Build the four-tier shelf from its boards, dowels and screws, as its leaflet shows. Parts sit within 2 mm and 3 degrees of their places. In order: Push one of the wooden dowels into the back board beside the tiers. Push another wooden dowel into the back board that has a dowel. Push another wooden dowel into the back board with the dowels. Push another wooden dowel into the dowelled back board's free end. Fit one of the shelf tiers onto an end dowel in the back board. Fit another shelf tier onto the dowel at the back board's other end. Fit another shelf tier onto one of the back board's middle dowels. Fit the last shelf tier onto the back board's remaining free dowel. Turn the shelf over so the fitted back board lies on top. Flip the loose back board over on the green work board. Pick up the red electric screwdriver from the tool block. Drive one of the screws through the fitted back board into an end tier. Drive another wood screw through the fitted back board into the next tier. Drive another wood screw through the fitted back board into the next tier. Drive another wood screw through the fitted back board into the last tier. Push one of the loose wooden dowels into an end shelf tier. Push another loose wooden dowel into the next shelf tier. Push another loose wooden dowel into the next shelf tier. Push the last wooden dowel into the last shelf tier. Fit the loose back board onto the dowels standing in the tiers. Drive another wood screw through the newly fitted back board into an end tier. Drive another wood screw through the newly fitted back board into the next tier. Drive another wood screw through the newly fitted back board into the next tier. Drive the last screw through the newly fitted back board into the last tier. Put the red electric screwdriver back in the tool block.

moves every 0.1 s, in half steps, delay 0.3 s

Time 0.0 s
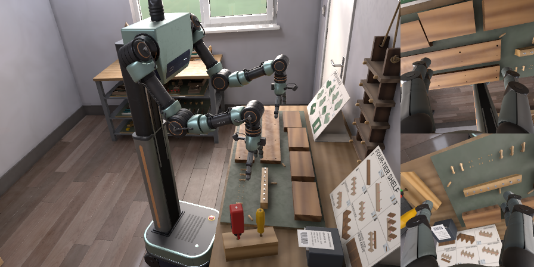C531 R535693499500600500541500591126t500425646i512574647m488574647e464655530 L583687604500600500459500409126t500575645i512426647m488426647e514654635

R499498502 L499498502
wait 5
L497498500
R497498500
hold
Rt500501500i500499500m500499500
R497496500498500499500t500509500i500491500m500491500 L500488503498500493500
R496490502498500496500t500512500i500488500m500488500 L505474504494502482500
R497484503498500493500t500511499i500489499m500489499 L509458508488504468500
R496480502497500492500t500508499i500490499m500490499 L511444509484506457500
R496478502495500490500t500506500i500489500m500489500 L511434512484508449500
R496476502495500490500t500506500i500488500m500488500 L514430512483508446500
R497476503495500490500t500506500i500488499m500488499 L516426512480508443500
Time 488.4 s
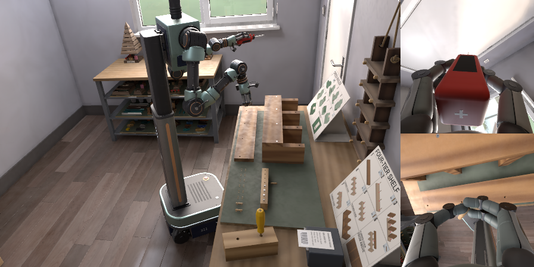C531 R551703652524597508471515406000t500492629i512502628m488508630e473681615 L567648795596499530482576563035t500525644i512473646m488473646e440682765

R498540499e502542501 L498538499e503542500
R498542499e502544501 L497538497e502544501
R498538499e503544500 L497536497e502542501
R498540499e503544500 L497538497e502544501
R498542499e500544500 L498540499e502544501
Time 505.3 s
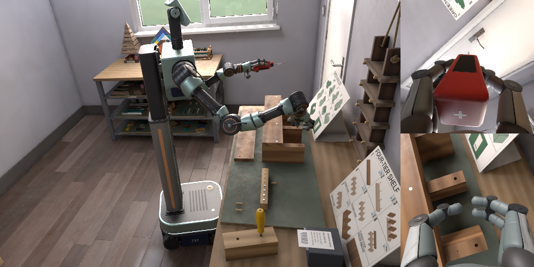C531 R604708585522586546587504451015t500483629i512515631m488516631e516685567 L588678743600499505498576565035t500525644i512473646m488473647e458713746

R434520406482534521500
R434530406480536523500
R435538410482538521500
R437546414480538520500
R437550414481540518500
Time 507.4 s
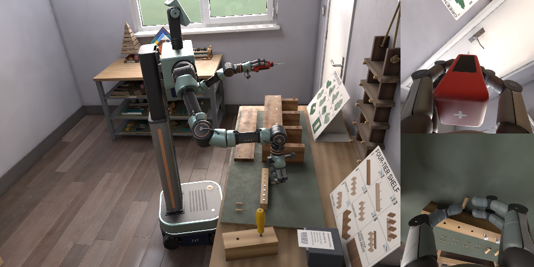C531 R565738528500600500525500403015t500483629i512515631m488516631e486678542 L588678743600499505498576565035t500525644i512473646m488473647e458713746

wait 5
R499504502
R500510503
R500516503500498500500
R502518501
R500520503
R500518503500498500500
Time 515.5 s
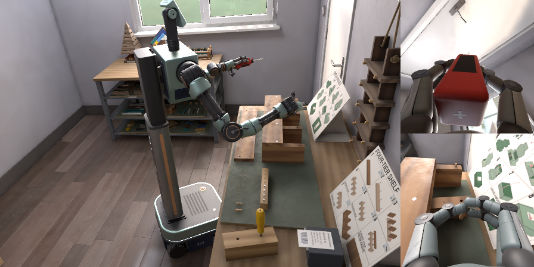C531 R617707648539539584592478468000t500491629i512504629m488507631e519700579 L560677767595499530481576562035t500525644i512473646m488473647e434713736

R501530520507496492500
R499524502
hold
hold
hold
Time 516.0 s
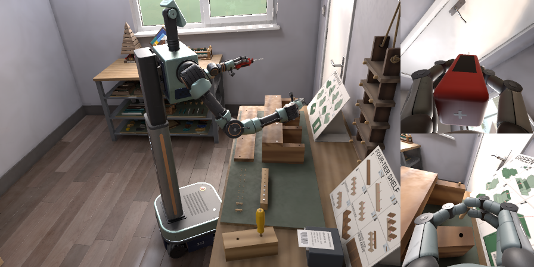C531 R620711661536524590591468472000t500491629i512504629m488507631e521702591 L560678767595499530481576562035t500525644i512473646m488473647e434713736

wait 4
Li500528491m500527491
R495498496
R494498489500500497500
R493498481498500496500
R493496475497498495500
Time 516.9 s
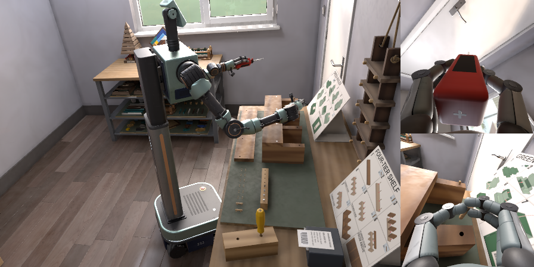C531 R620711661536524590591468472000t500491629i512504629m488507631e521702591 L560678767595499530481576562035t500525644i512472647m488473647e434713736

R491498474
R491498477497498497500
R493498481
R495496485500500497500
R497500492500500497500
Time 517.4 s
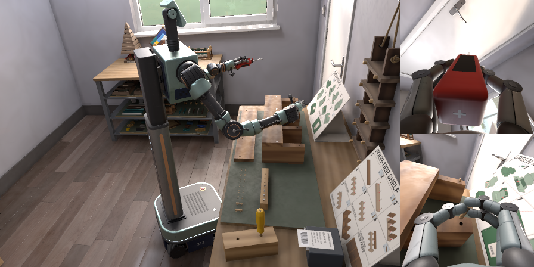C531 R618711655536525590590465473000t500491629i512504629m488507631e519702586 L560677767595499530481576562035t500525644i512472647m488473647e434713736

R500506500
R503510505
R502510507
R500508506
R500504503
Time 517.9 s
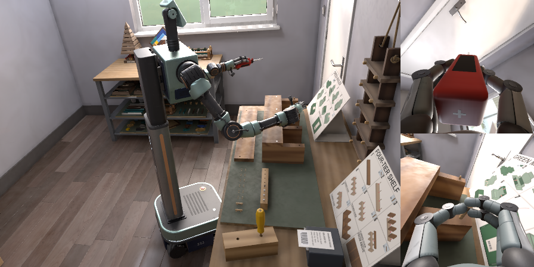C531 R618712654536525590589464474000t500491629i512504629m488507631e519702585 L560678767595499530481576562035t500525644i512472647m488473647e434713736

R500502503
R500502503
R499502502
R497502497
R495502496
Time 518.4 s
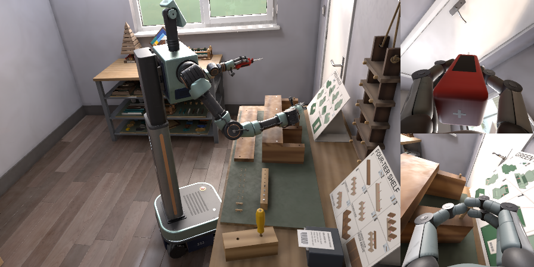C531 R619714655536525590589464474000t500491629i512504629m488507631e520702587 L560677767595499530481576562035t500525644i512472647m488473647e434713736

R494502495
R494500495
R494500495t500502499m500495497
hold
R495498496
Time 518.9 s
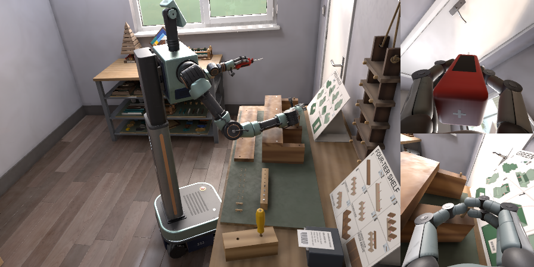C531 R619715655536525590589464474000t500491629i512504629m488507631e519702587 L560678767595499530481576562035t500525644i512472647m488473647e434713736

R497498497t500504498i500499500m500494497
hold
hold
Rt500505497i500498499m500493496
hold
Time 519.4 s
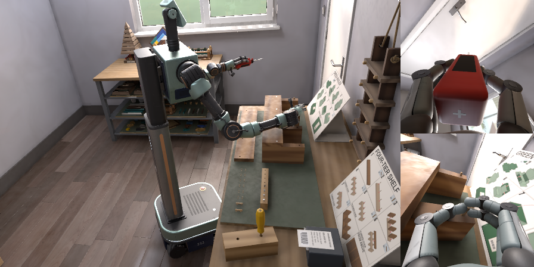C531 R618715654536525590589464474000t500491630i512503629m488507631e519702586 L560678767595499530481576562035t500525644i512472647m488473647e434713736

R497498497
hold
hold
hold
Rt500503499m500496498
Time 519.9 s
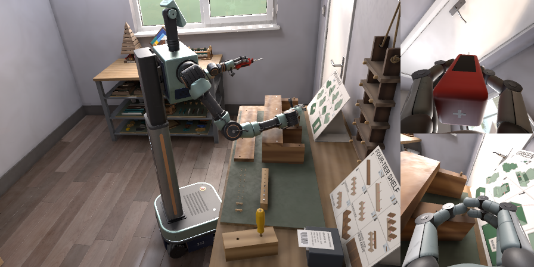C531 R618715654536525590589464474000t500492630i512502629m488507631e519702586 L560678767595499530481576562035t500525644i512472647m488473647e434713736

Rt500501500i500499500m500499500
Rt500498500i500501500m500501500
Rt500497500i500503500m500503500
Rt500496499i500505500m500504499
Rt500494500i500509501m500506500
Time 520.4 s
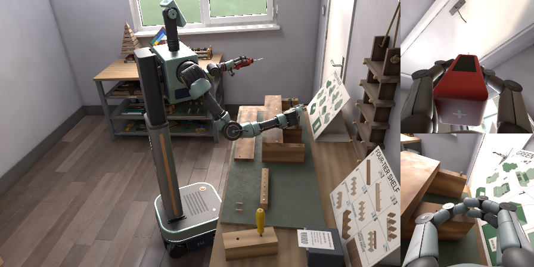C531 R618715654536525590589464474000t500491630i512502629m488508631e519702586 L560678767595499530481576562035t500525644i512472647m488473647e434713736

Ri500509502m500505500
Rt500497500m500503500
Rt500499500i500504501
hold
hold
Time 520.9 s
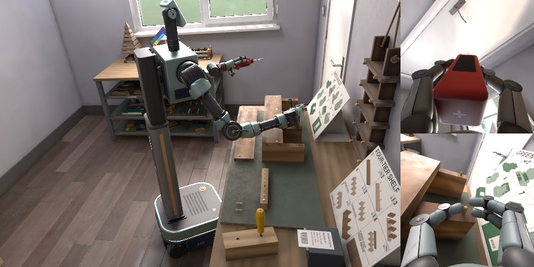C531 R618715654536525590589464474012t500484630i512512630m488514631e519702586 L560678767595499530481576562035t500525644i512472647m488473647e434713736

R497496500
R494492500
R494488500
R494484500
R497480500
R500482500496498502500
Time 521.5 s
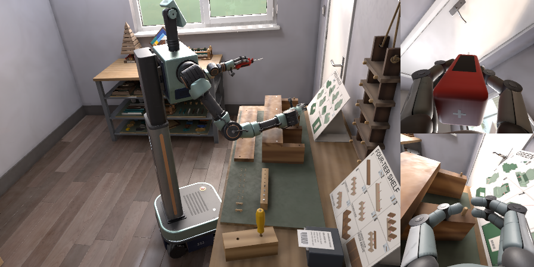C531 R618715654536525590589464474013t500484630i512514630m488514631e518702586 L560678767595499530481576562035t500525644i512472647m488473647e434713736

R504486501486496507500
R507492501478494510500
R511494502474494512500
R513496500471494515500
R513496500471494515500
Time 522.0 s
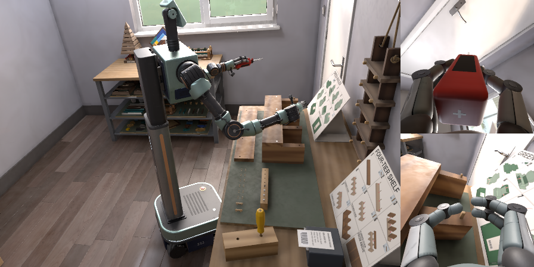C531 R619712654533534588591465479013t500484630i512514630m488514631e522700586 L560678767595499530481576562035t500525644i512472647m488473647e434713736

R513494500470492514500
R511494502470492514500
R511494502471494515500
R510496501473494513500
R509498502478494510500
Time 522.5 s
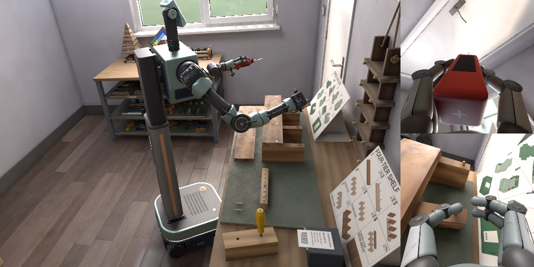C531 R622712654522559578596474493013t500484630i512514631m488514631e533693594 L560678767595499530481576562035t500525644i512472647m488473647e434713736

R504504501486496507500
R500512500493498502500
R497514497497500500500
R498512496
R498512496
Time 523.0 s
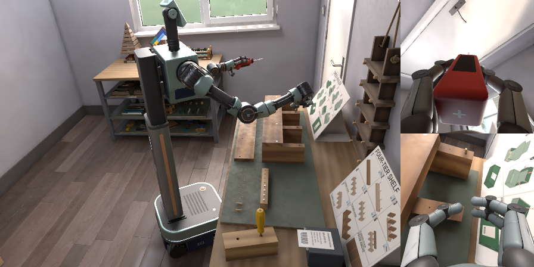C531 R625713655514572568598481500013t500484630i512514631m488514631e539687601 L560678767595499530481576562035t500525644i512472647m488473647e434713736

R498516496
R500522494
R501526493t500500501
R502532491
R502538491t500498502
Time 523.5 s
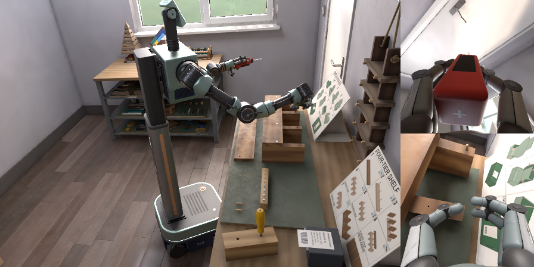C531 R624715655514572568598481500012t500485628i512514631m488514631e539687601 L559677767595498530482576562035t500525644i512472647m488473647e434713736

R504540490t500498503
R505542488
R503546487t500497504
R503548487t500497505
Rt500496505
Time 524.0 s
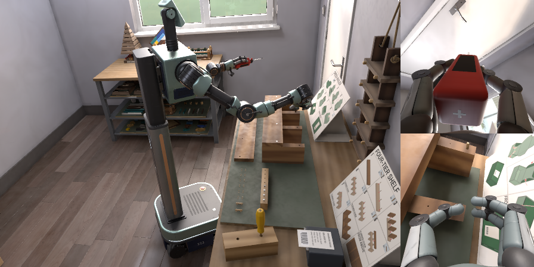C531 R624716655513572568598482500011t500486627i512514631m488514631e540687602 L559677767595498530482576562035t500525644i512472647m488473647e434713736

Rt500495506
R506546487
Rt500494507
hold
R504536490t500490507i500503500m500503500
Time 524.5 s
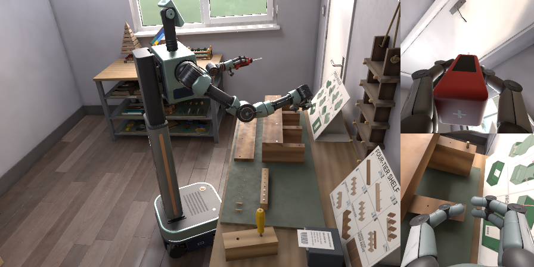C531 R624717655513572568598482500011t500486627i512514631m488514631e540687602 L558677767595498530482576562035t500525644i512472647m488473647e434713736

R502512494t500490506
R501488496t500489506
R498470499t500490505
R493462502i500501500
R492472501t500502498
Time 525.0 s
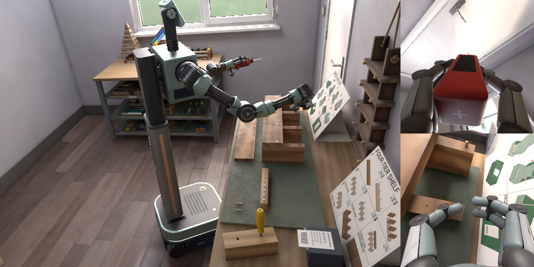C531 R625716654513573567599483500019t500481631i512517631m488517631e540687602 L560678767595499530481576562035t500525644i512472647m488473647e434714736

Rt500506496
Rt500506496
hold
hold
hold
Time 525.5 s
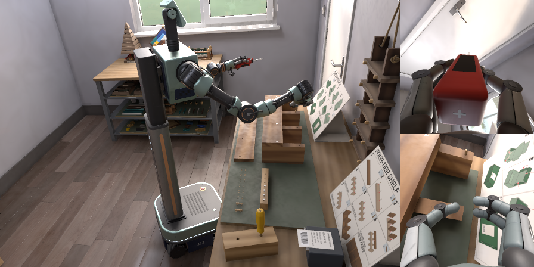C531 R624711654514572568598481500021t500480631i512518631m488517631e540687601 L560677767595499530481576562035t500525644i512472647m488473647e434713737

R497496500
hold
hold
hold
B500500497
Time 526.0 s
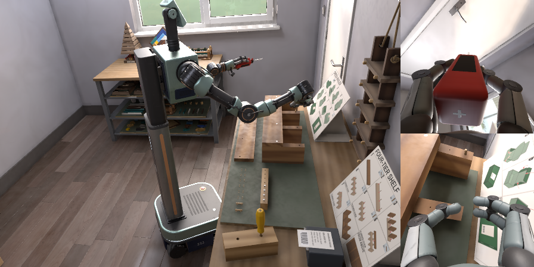C531 R625711655514572568598481500019t500481630i512518631m488517631e540686601 L560677767595499530481576562035t500525644i512472647m488473647e434713736

B500499488
B500497474
B499494459
B499492445
B499491436
B499491429
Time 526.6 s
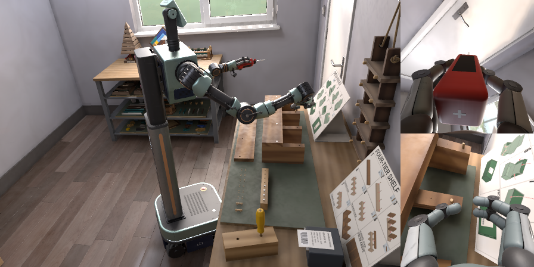C531 R624711642518572566598481494019t500481630i512518631m488517631e536686594 L567678758597499524486576563035t500525644i512472647m488473647e439713736

B498491425
B498491423
R496496502 B498491424
B499491432
B499492440
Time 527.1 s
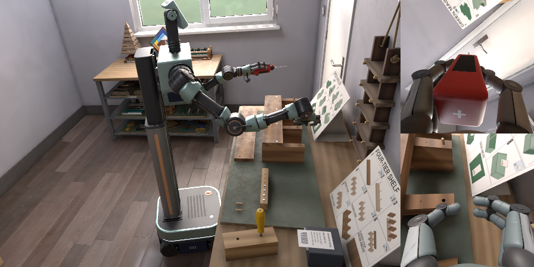C531 R616711591535572560593481469019t500481630i512518631m488517631e518686567 L590678718600499498502576565035t500525644i512472647m488473647e460713729

B499494451
B499496465
B500497480
hold
hold
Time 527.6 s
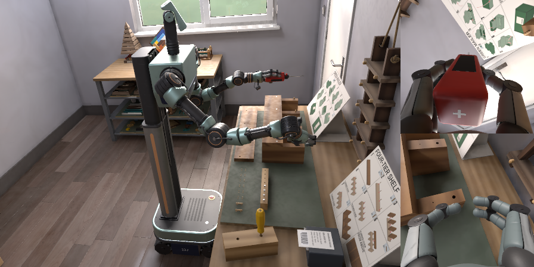C531 R600711554546572552585481451019t500481630i512518631m488517631e500686550 L599677684598499479515576564035t500525644i512472647m488473647e475713720

hold
hold
hold
hold
hold
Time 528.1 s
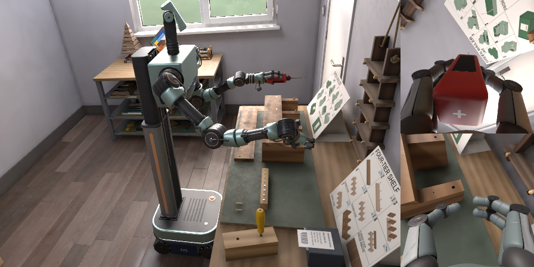C531 R599711553546572551585481450019t500481630i512518631m488517631e499686549 L600678682597499478516576563035t500525644i512472647m488473647e476713720

hold
R478504486498504506500t500502500i500498500m500498500
R452510469495510512500t500501499m500498499
R427516453491516516500t500502500m500498500
R409520443489520522500t500502499i500498499m500498499
R400524435488522524500t500499500i500499500m500500501
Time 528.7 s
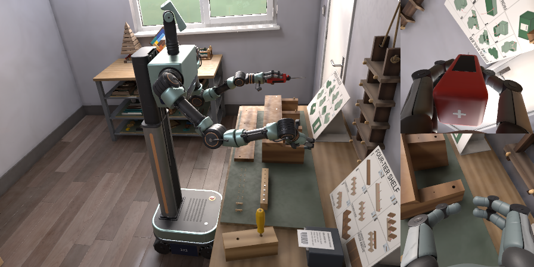C531 R596712550545574550584483449018t500482630i512517631m488517631e496688548 L600678682597499478516576563035t500525644i512472647m488473647e476713720

R397526432486522525500t500501500m500501500
R396526431488524526500
R394526432486524528500t500501500
R394526432485524527500
R393526431485524527500
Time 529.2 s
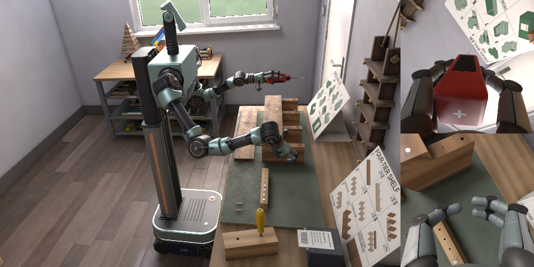C531 R572718534537587533576492435015t500483629i512515630m488516631e476693536 L600677682597499478516576563035t500525644i512472647m488473647e476713720

R396524431485524527500m500499500
R394524430484526528500
R394526432484526528500
R396526434485524527500
R411526441488520524500
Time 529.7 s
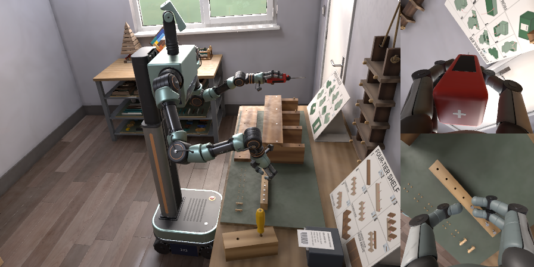C531 R545726516520597514560499420015t500484629i512515631m488516630e455687523 L600677682597499477516576563035t500525644i512472647m488473647e476713720

R426526451489518519500
R457532473492512512500 Lt500466483i500529490
R479536490
R494524500
hold
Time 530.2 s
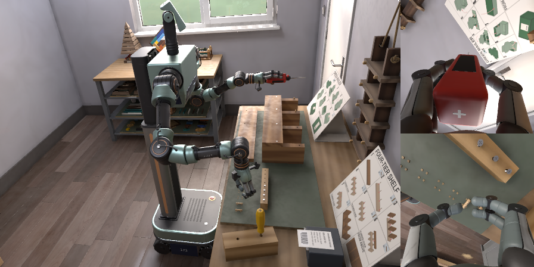C531 R522734500501600501544500410014t500484629i512515631m488515630e443679517 L600677682597499478516576563035t500525644i512472647m488473647e476713720

hold
R497498503
hold
hold
hold
hold
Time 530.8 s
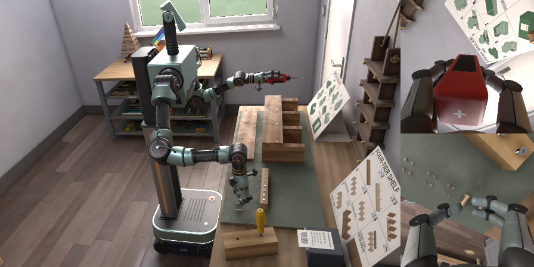C531 R521738500500600500543500410014t500484629i512515631m488515630e443681518 L600677682597499478516576563035t500525644i512472647m488473647e476713720

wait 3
R502504501500504500500
R503510503500508500500
R505516504500510500500
R505518504500512500500
R503518503500512500500
R503518503500510500500
R502516501
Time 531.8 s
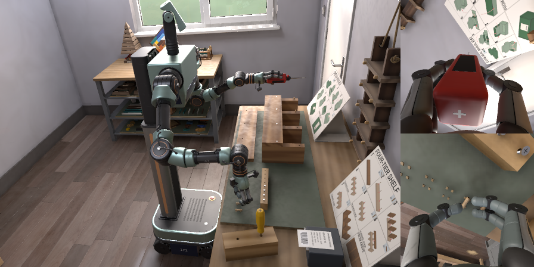C531 R522741500500600500538500407014t500484629i512515631m488515630e445684520 L600678682597499478516576563035t500525644i512472647m488473647e476713720

R500512503500502500500
R499506502
R497504500
hold
hold
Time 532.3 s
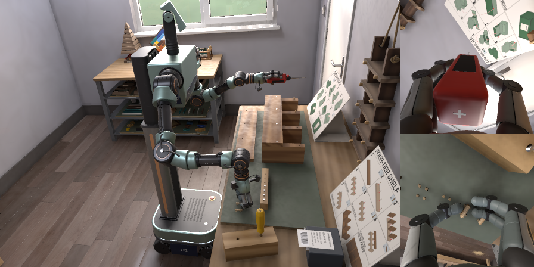C531 R523745501500600501532501405014t500484629i512515631m488515630e446687523 L600677682597499478516576563035t500525644i512472647m488473647e476713720

Ri500501500
R499496502
R499494502
R499492502
hold
hold
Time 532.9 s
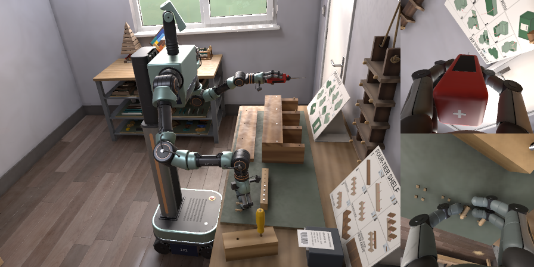C531 R523746500500600500532501405015t500484629i512516630m488515630e446687523 L600678682597499478516576563035t500525644i512472647m488473647e476713720

hold
Rt500505500i500495500m500495500
hold
Ri500495500m500495500
Rt500503500i500495500m500495500
Rt500503500i500495500m500495500
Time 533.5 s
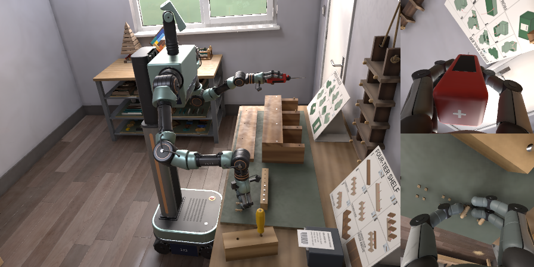C531 R523745500500600500532501405008t500487629i512513631m488512631e446687522 L600677682597499478516576563035t500525644i512472647m488473647e476713720

Rt500504500i500495500m500495500
Rt500499500i500500499m500499500
Rt500501498i500499499m500498498
Rt500504496i500498498m500496497
Rt500506496i500496498m500496497
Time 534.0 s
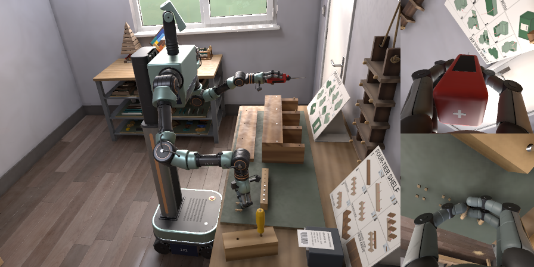C531 R523745500500600500532501405000t500490630i512507630m488507631e446687522 L600677682597499478516576563035t500525644i512472647m488473647e476713720

Rt500505497
Rt500505497i500497499m500495497
hold
Rm500494498
hold
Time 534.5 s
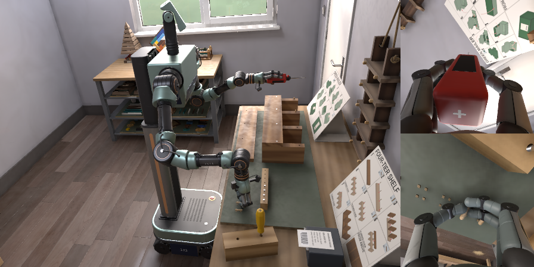C531 R523745500500600500532500405000t500491629i512503628m488507630e446687522 L600677682597499478516576563035t500525644i512472647m488473647e476713720

R497486500
R497464500
R499442502
R499428502
R499432502
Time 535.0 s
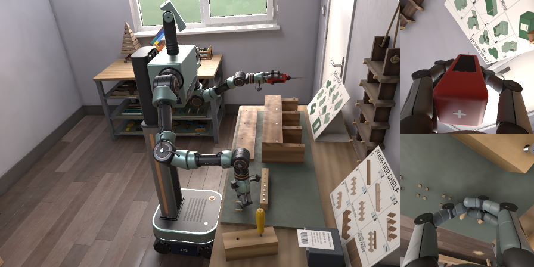C531 R522742500500600500532500405000t500491629i512503628m488507630e446685521 L600678682597499478516576563035t500525644i512472647m488473647e476713720

R499442502
R497464503
R496482502
hold
hold
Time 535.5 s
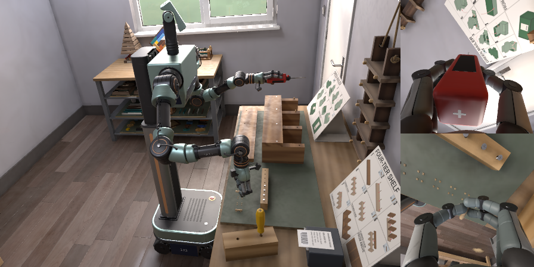C531 R523728500500600500532500405000t500491629i512503628m488507630e445677515 L600677682597499478516576563035t500525644i512472647m488473647e476713720

R499498502
hold
Rt500506498i500499500m500493497 B500501505
B500505518
B499509536
B498513551
